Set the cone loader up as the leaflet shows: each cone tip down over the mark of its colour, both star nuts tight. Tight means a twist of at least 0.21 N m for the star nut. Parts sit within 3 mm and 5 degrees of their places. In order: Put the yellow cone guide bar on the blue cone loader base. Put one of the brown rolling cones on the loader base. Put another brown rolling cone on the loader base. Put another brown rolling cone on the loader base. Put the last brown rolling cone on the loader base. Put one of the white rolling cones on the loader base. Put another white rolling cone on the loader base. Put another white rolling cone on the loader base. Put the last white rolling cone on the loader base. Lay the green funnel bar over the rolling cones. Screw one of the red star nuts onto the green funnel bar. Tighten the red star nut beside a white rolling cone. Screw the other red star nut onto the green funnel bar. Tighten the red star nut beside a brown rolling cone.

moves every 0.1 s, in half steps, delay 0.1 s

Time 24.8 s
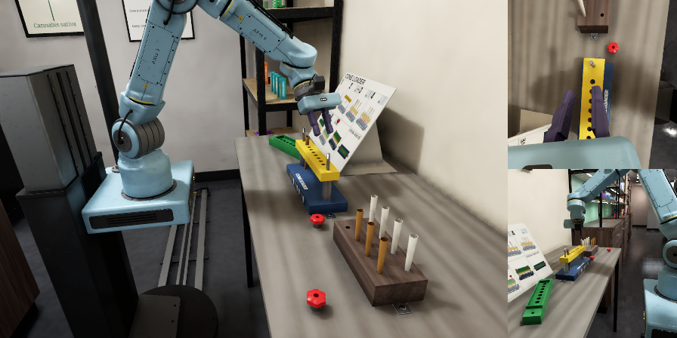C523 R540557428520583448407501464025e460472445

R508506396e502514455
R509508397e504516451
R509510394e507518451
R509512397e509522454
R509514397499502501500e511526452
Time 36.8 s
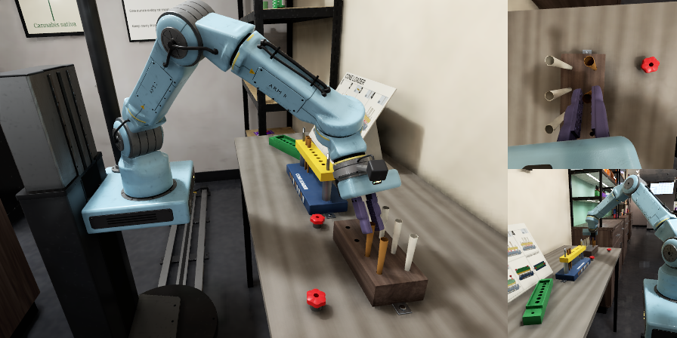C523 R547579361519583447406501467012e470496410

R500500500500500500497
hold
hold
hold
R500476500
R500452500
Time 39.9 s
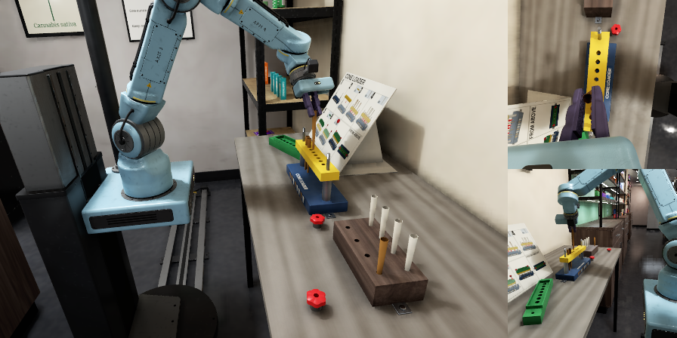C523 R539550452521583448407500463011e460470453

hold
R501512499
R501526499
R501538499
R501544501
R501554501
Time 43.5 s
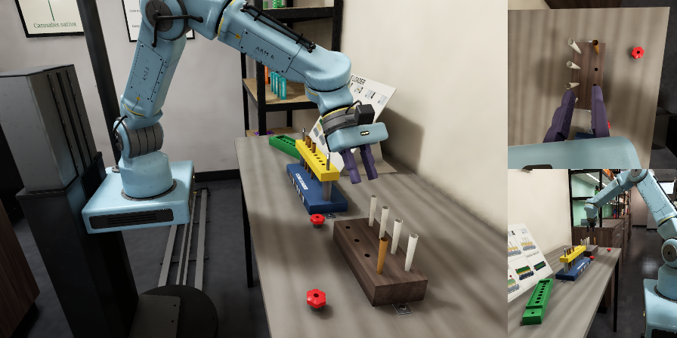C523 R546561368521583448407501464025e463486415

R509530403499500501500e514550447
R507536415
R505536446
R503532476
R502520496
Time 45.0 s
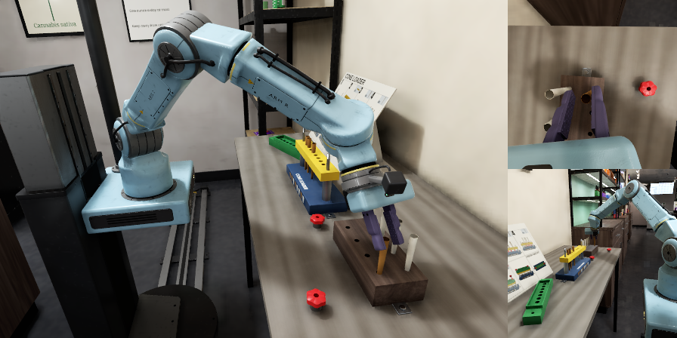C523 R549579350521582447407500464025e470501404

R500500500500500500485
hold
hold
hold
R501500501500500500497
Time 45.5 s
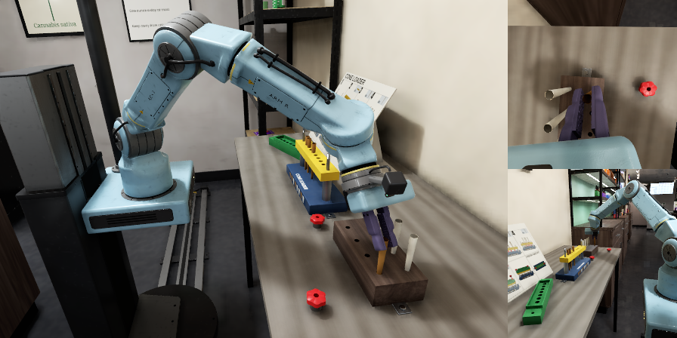C523 R549579350521582447407500464012e470501404

hold
hold
hold
R500478500
R499454501
R497432500
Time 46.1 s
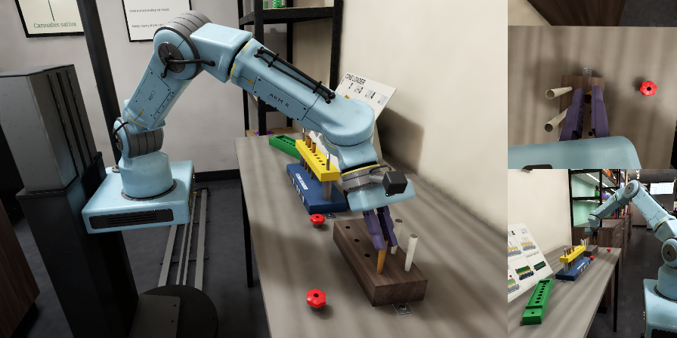C523 R549576350521582447407500464011e469499405

R499424501
R499426517
R497432538e479464524
R494436562
R491442579
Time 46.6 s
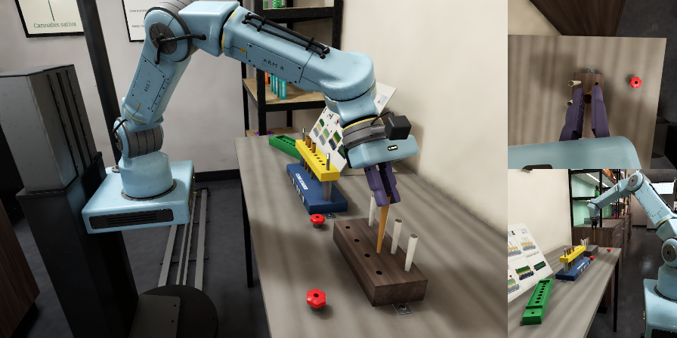C523 R548557355521582447407500464011e464489412

R491448592
R491454594
R491460594501500499500
R491462600
R491468600e481468547
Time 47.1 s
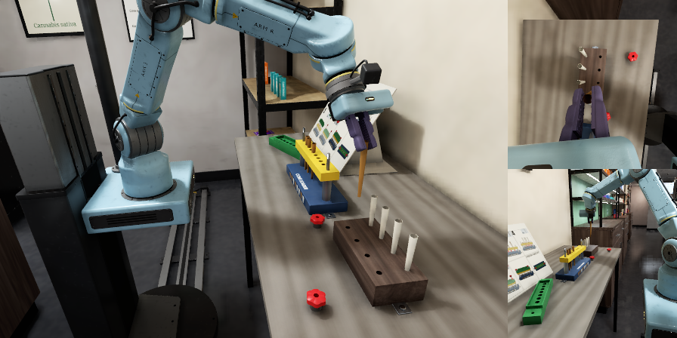C523 R546543380522582447407501463011e458477427

R491472600
R490476599
R491480603
R491486606
R489494604
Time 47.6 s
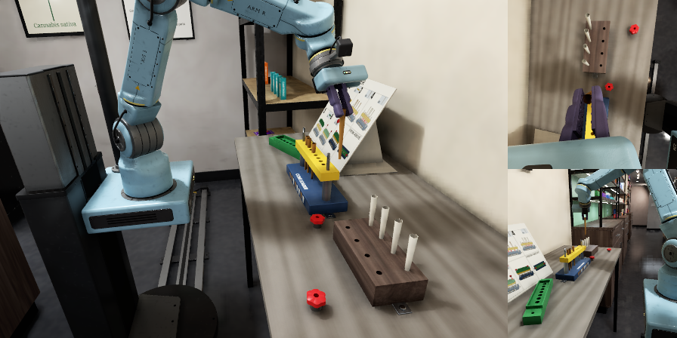C523 R543537408521582447407501463011e454470440

R491506603
R491520597e506496527
R493540579e513504515
R496554555e522508507
R499552528500500500500e523510501
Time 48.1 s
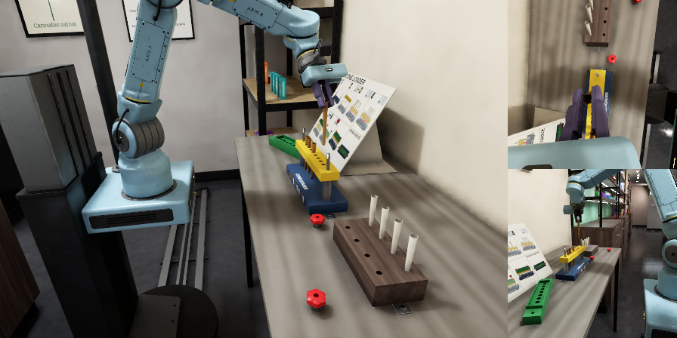C523 R541542433521582447407500464011e456469447

R500540508
R500524500
hold
hold
hold
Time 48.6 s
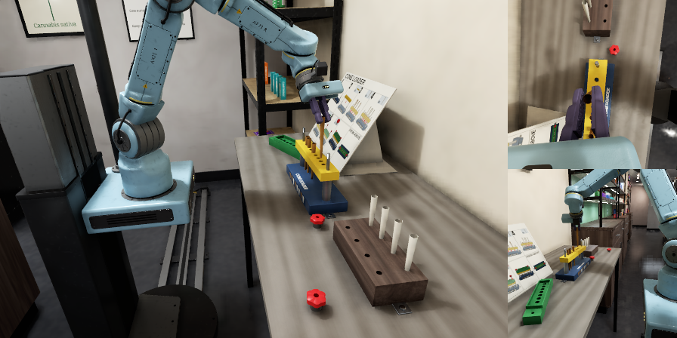C523 R541550435521582447407500464011e459471447

hold
R500512500
R503526500
R503538500
R501544499
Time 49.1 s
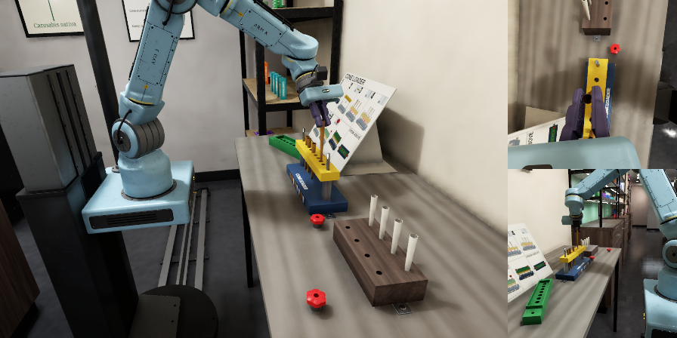C523 R541554435521583447407500464011e461472446

R499554499
R500562500
R499560501
R500552500
R500536500
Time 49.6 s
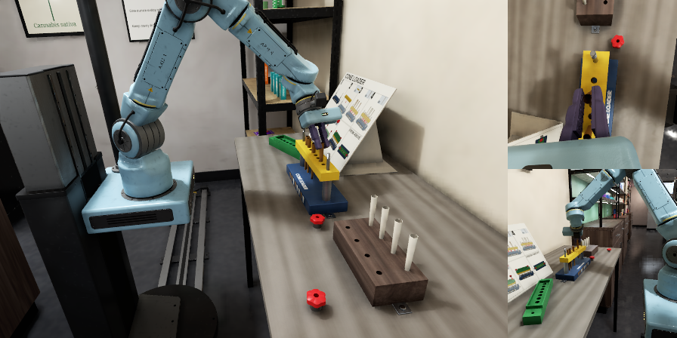C523 R541569435521583447407500464011e468477444

R500522500500500500508e512510489
R500510500
hold
hold
hold
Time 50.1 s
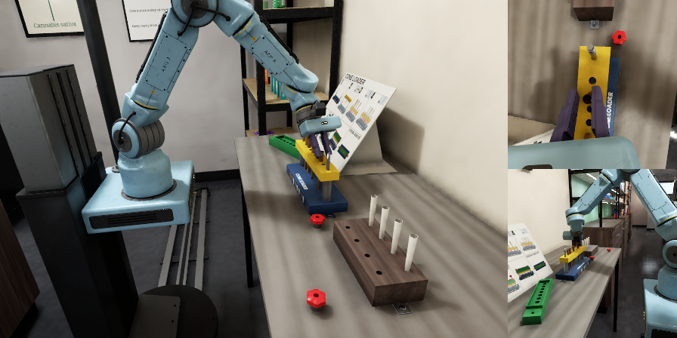C523 R541572435521583447407500464019e470478443

hold
R497484500
R494466497500500500506
R496452496
R500448492
R509454468
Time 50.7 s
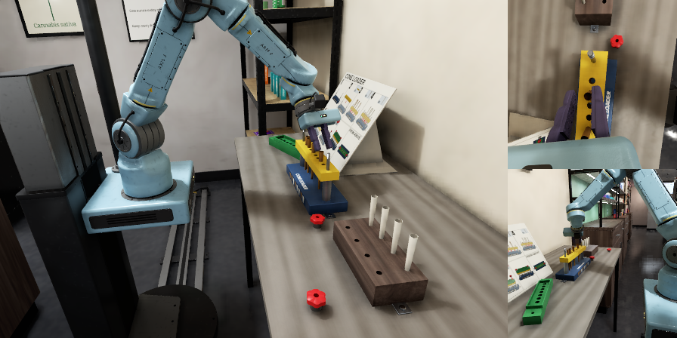C523 R540565434521583448407500464025e465474444

R517466441
R527482416
R530492402e506518454
R530502397
R532510395
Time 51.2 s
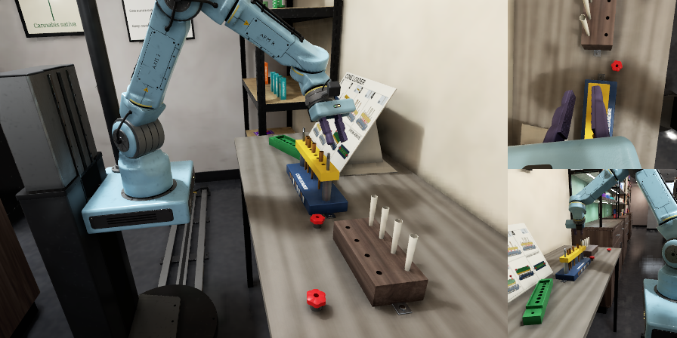C523 R546558415521583448407500464025e465477435

R532518401
R530524402500500500500
R528534409
R525540423e524544452
R517542450500498500500
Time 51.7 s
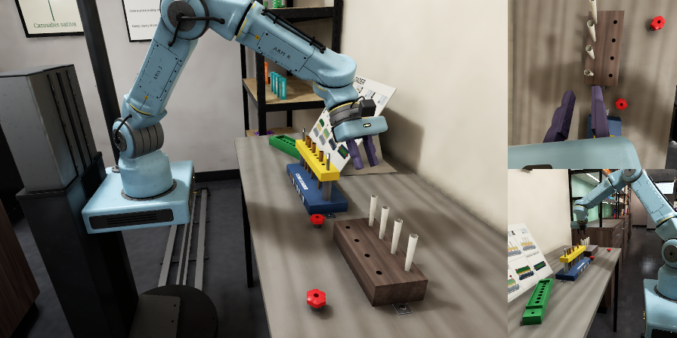C523 R554565389521583448407501464025e471488422

R507536478
R503520497
hold
hold
R499500501
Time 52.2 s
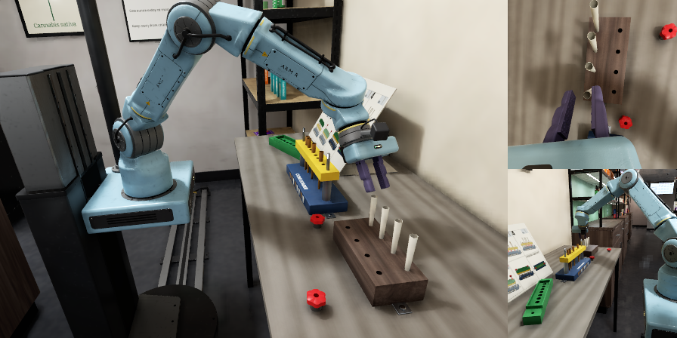C523 R556571384521583448407501463025e473491420

R500504500
R503518500
R506534503
R508536503
R507528502
R504516502
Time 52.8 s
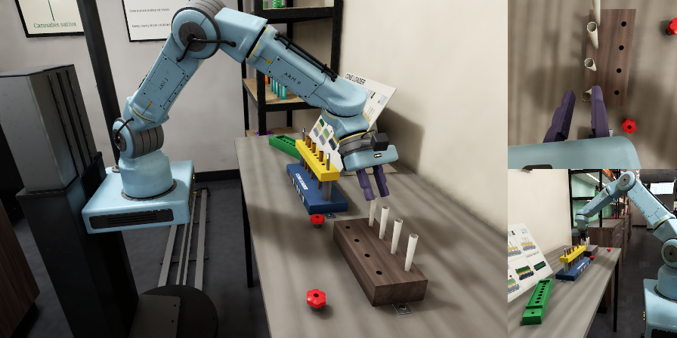C523 R557577384521583448407501463025e477494419

hold
hold
R500498500500500500485
hold
hold
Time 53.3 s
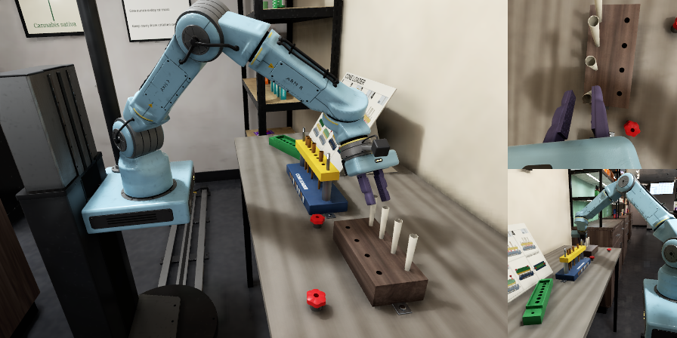C523 R557579385521583448407501463019e477495419

hold
R500500500500500500497
hold
hold
hold
R500480500
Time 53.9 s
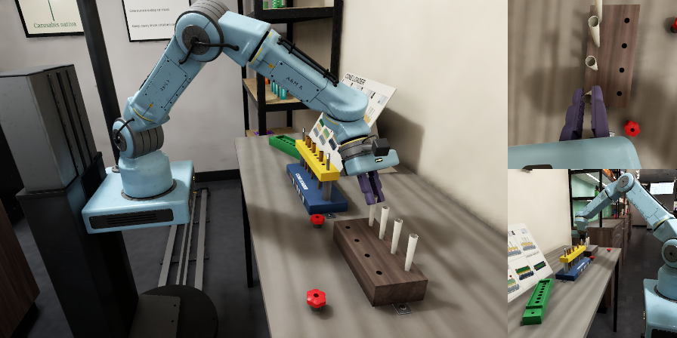C523 R557579385521583448407501463011e477495419

R500456500
R499434501
R500428503
R495428513e477474513
R490436528e475472517
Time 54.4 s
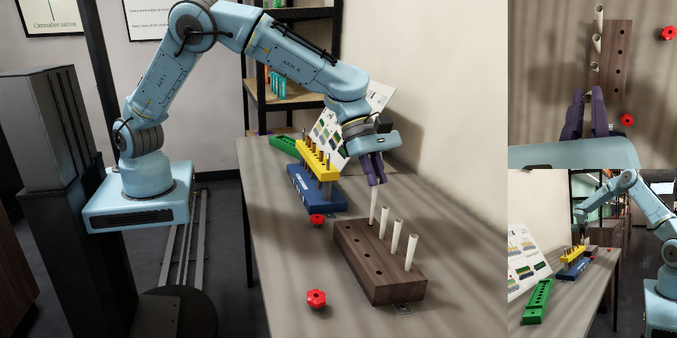C523 R557564385521583448407501463011e472488422

R486438550
R484438571
R479442581
R476446584
R475452588
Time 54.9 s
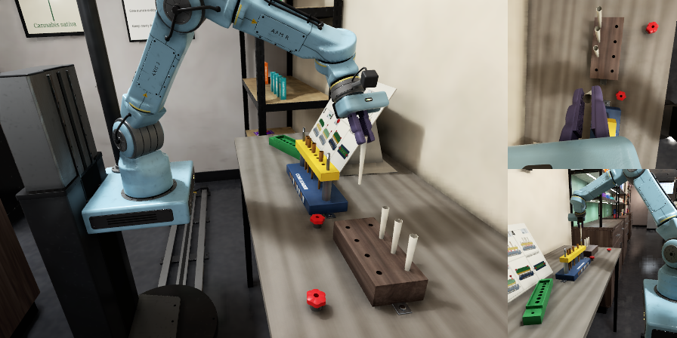C523 R553548402521583448407501463011e464477434

R477456591
R476458592e473472541
R476462592
R474468594
R476474598501502499500
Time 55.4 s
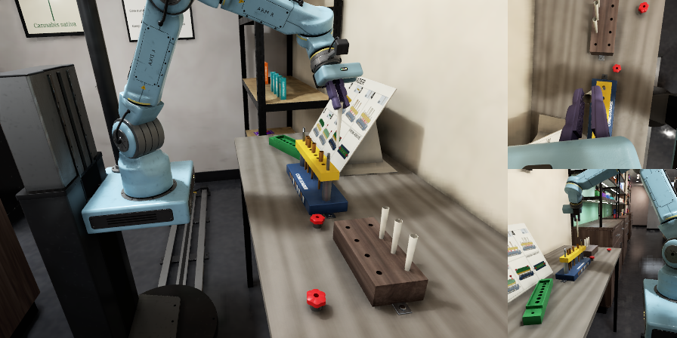C523 R546536427521583448407500463011e457470446

R476482598
R473492598
R476512589
R480532573
R489556548e521510502
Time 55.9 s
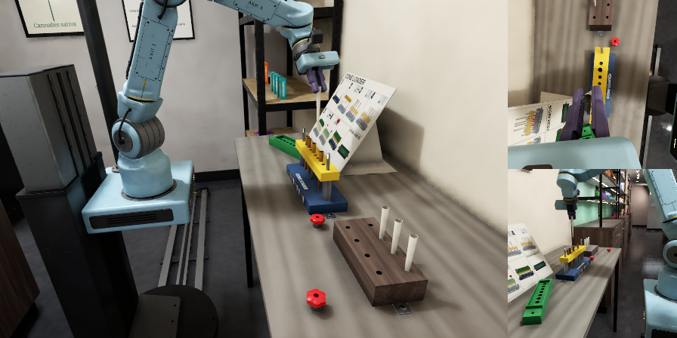C523 R539535452521583448407501464011e455467455

R496566522e530514492
R500560506
R500542503
R500524503
R500508500
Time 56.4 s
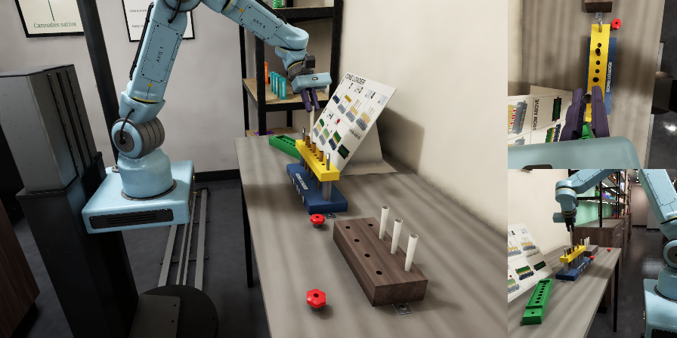C523 R538549457521583448407501464011e461470454

hold
hold
R501512499
R503526497
R501538499
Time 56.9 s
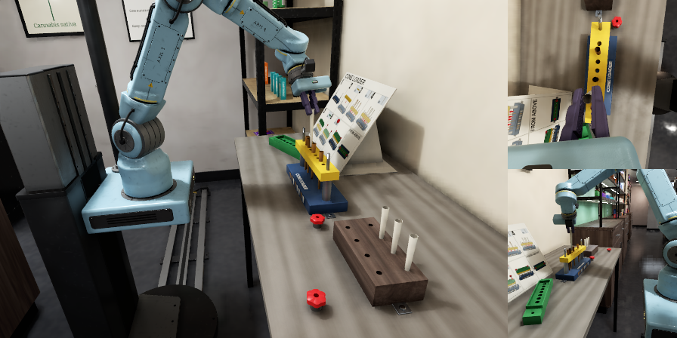C523 R538551457521583448407501464011e462471454

R500544500
R500554500500498500500
R500562500
R499560501
R500550503
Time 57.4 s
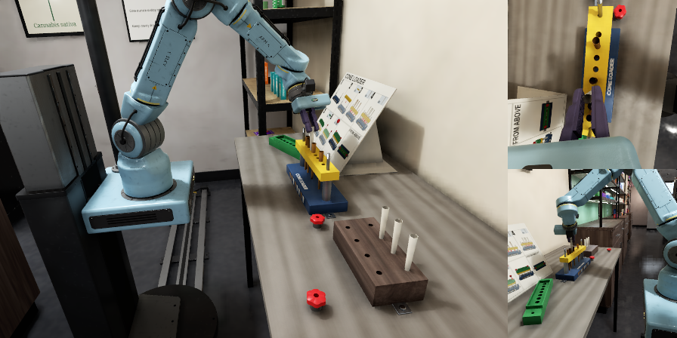C523 R538565457521583448407501463011e469476453

R500534500e522516491
R500524500500500500508
R500512500
hold
hold
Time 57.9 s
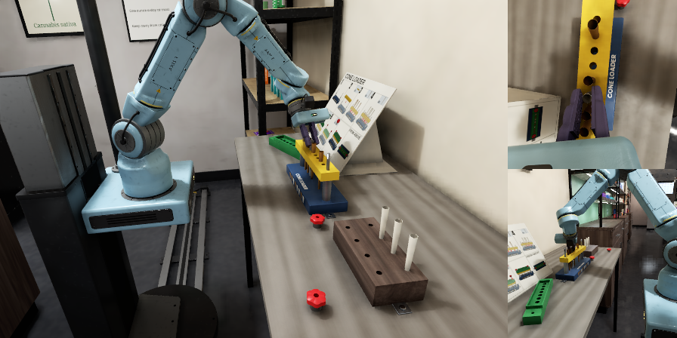C523 R538572457521583448407501464019e473478452

hold
hold
R497484497
R494466497500500500506
R494454497
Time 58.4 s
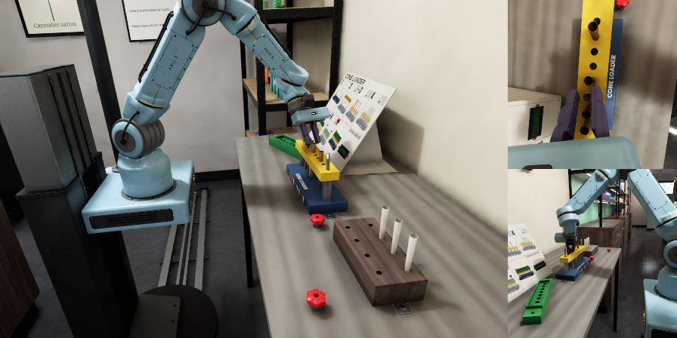C523 R537569457521583448407501464020e470476452

R500450494
R507454469
R513462443
R520474417
R523484406e492504461
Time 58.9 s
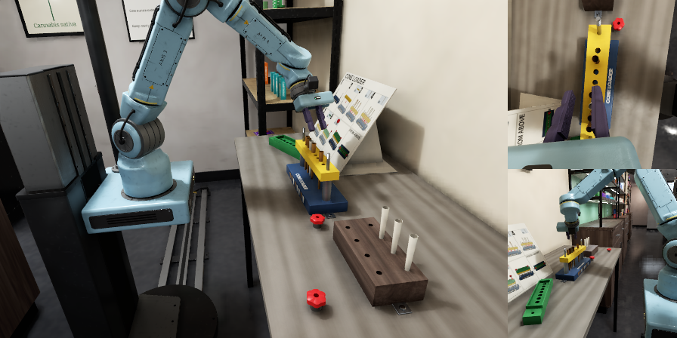C523 R540558445521583448407501463025e464473449

R523492398e498510456
R523498395e502512455
R523500398e506514456
R525502396e509518457
R523506398499500501500e511524455
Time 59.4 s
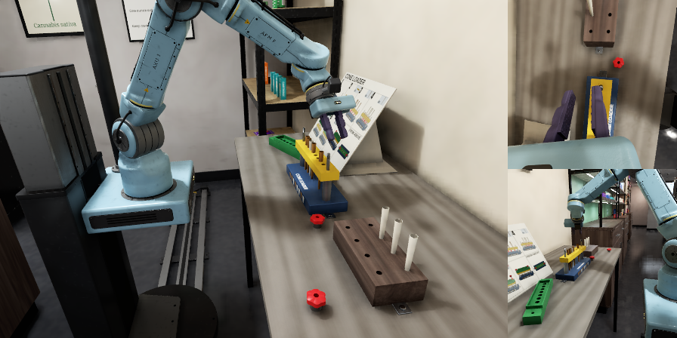C523 R547557418521583448407501464025e464476437

R523510398
R523512398
R525514399
R523520398
R524526402
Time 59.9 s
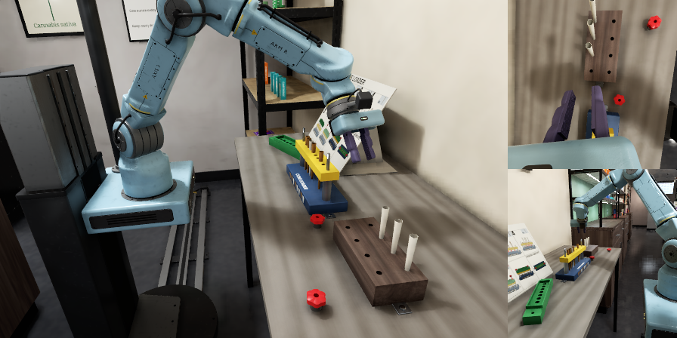C523 R553561390521583448407500464025e469485424

R521532410e520546447
R518538424
R511538450
R505532479
R502518496
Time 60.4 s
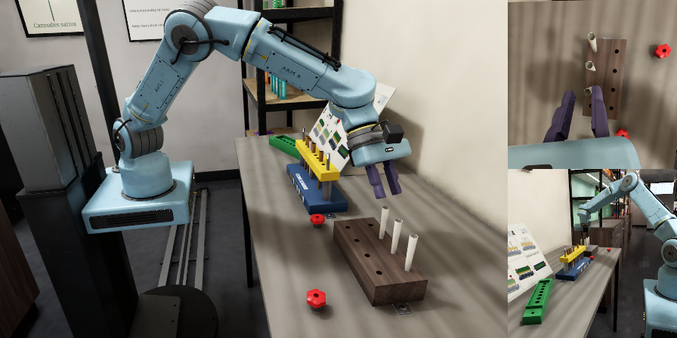C523 R557570373521583448407500464025e473495415

hold
R501500501
hold
R500504500
R503518500
R507532502
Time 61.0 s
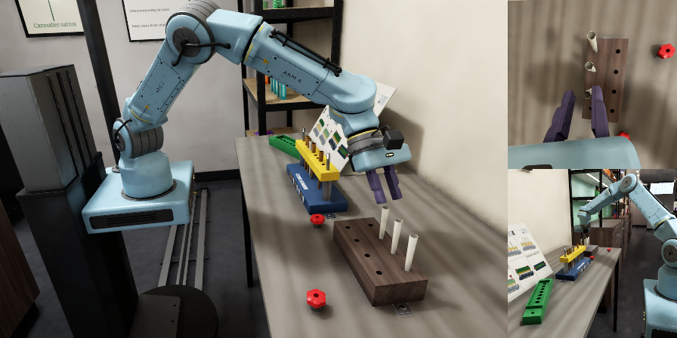C523 R557572373521583448407501464025e474496414

R508536503
R507528505
R503514503
R501506501
hold
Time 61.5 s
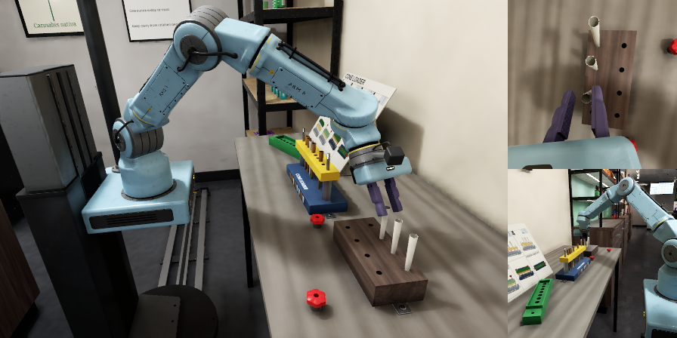C523 R559579374521583448407501464025e477498414

R500500500500500500485
hold
hold
hold
R500500500500500500497
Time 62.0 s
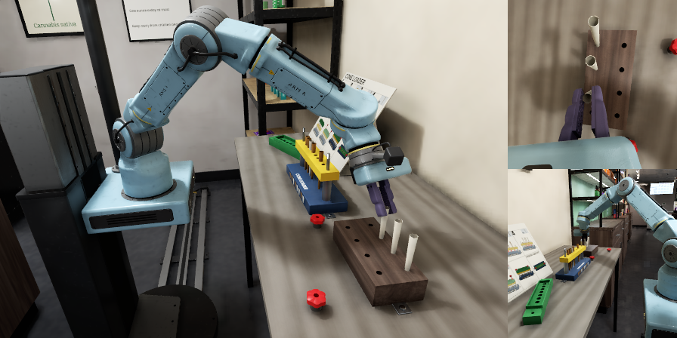C523 R559579374521583448407501464012e477498414

hold
hold
hold
R500478500
R500456500
R500434500
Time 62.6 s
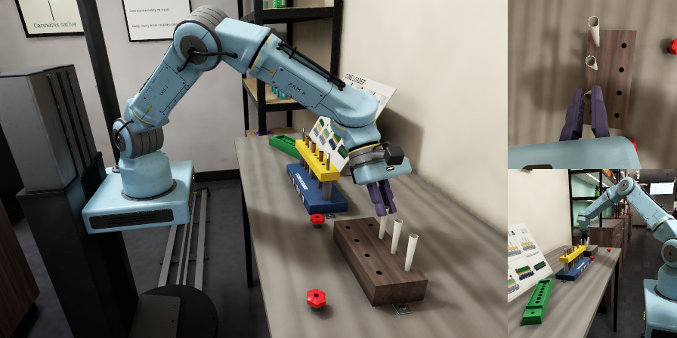C523 R559576374521583448407501464011e476497415

R499428501e480476508
R495432513
R492436529
R487440555
R482442573
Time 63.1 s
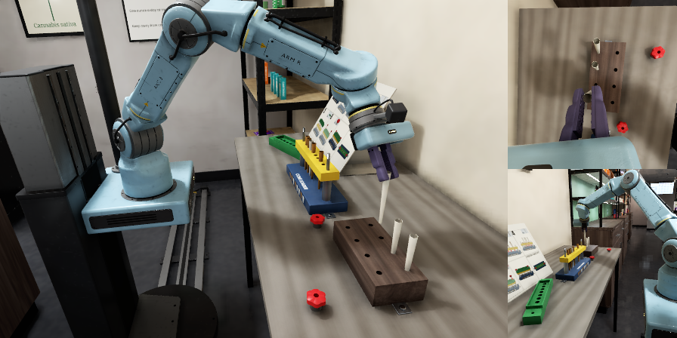C523 R557558378521583448407501463011e470488421

R478444582
R476448587
R476454589e470460544
R476458589
R476462592
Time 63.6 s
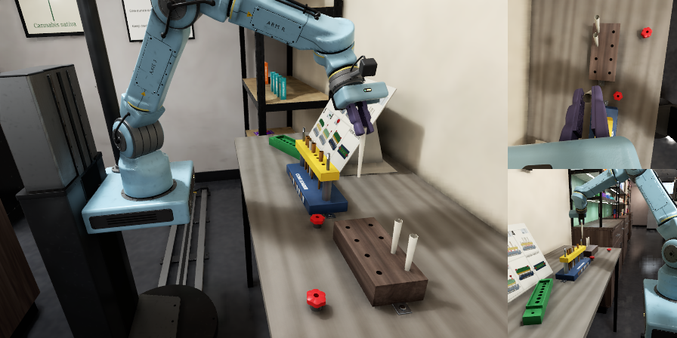C523 R551543401521583448407501463011e462476434

R476466595
R474470596
R474474596
R476482598
R476492595e484488533
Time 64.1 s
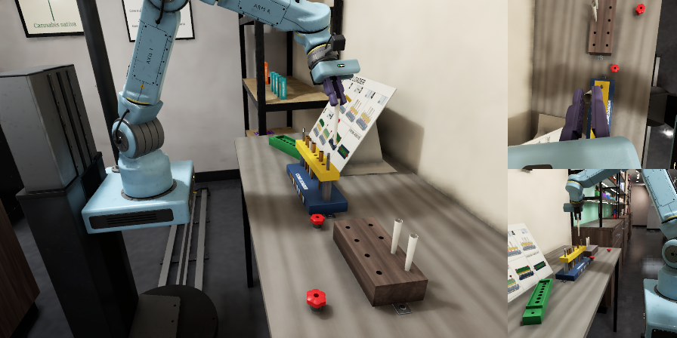C523 R544535427521582448407500463011e455469447

R476510587e492492524
R480528573
R489548548
R496560522501500499500
R500558506
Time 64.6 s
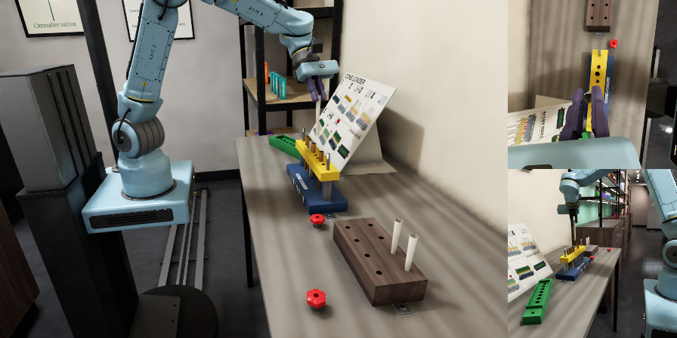C523 R539542446521583448407500463011e457469451

R500542500500500500500
R500522500
hold
hold
R500512500
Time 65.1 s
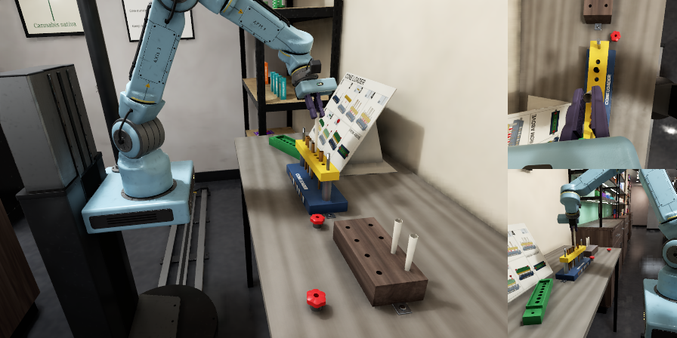C523 R539549446521583448407500464011e459470450

R501526499
R501538499
R501544499
R500556500
R500562500e532522487
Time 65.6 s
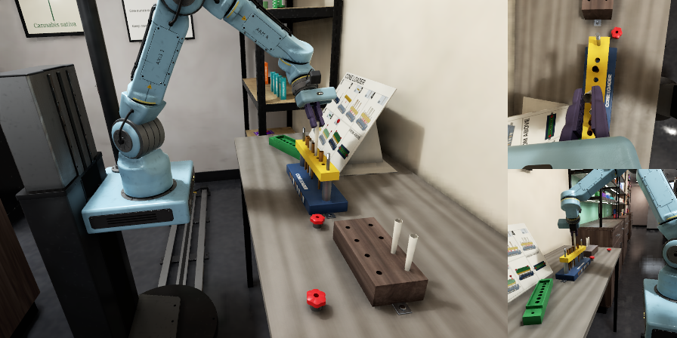C523 R540558446521583448407500464011e465473449

R500560500e532522487
R500550500e527520491
R500534503e520514495
R499524501500500500508
hold
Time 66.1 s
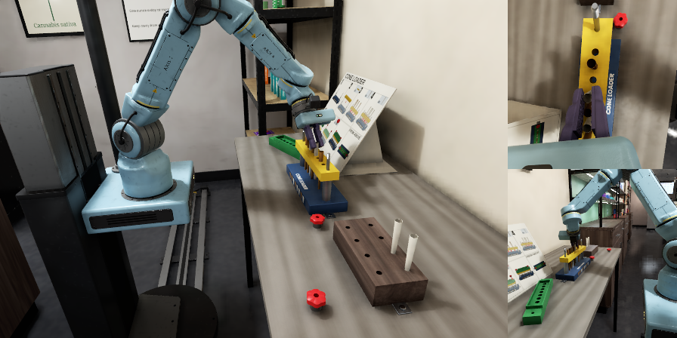C523 R539571446521583448407500464011e471478447

hold
hold
hold
hold
R499484499
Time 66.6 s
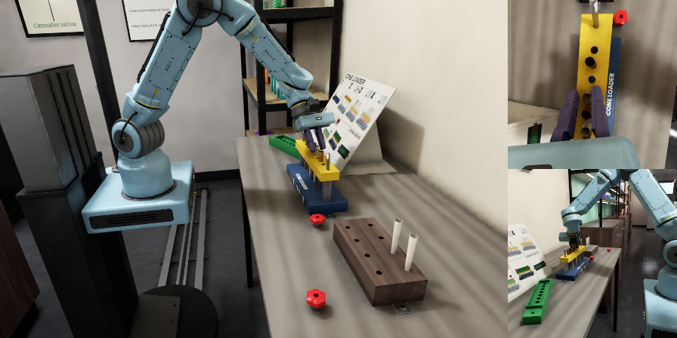C523 R539572446521583448407500464019e471478447

R496468498500500500506
R494454497
R500450492
R507456469
R513464443
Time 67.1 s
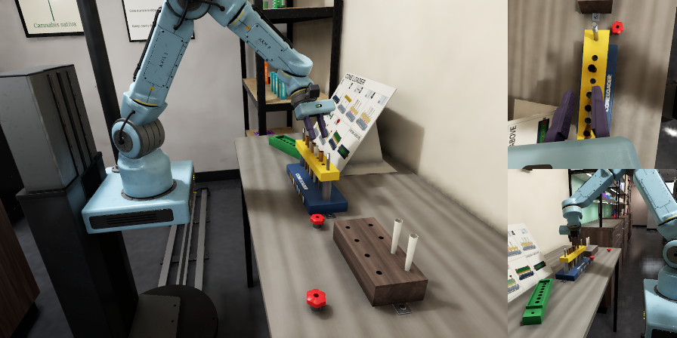C523 R539561443521583448407500464025e465474447

R518474419
R523482403e494506457
R523492395e499514452
R523496395e504516456
R525500396e508520455
